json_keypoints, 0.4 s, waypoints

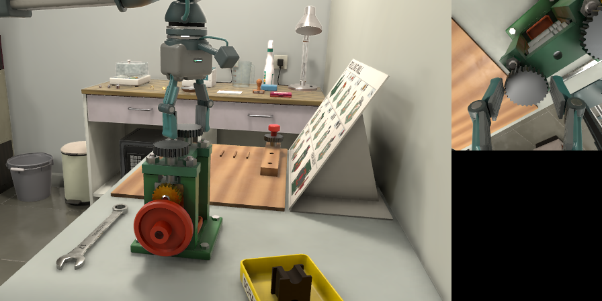R 777 98 176, 0 0 -100, -58 -81 0, 58. Base. Camera 931 -569 336, -13 95 -28, 99 14 3
{"arm": {"points": [776.7, 97.4, 295.9, 799.4, 129.1, 176.0, 754.2, 66.1, 175.8]}, "base": [0.0, 0.0, 0.000]}

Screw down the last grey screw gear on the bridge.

{"arm": {"points": [777.0, 97.2, 296.0, 763.2, 133.7, 176.1, 790.7, 61.3, 175.9]}}
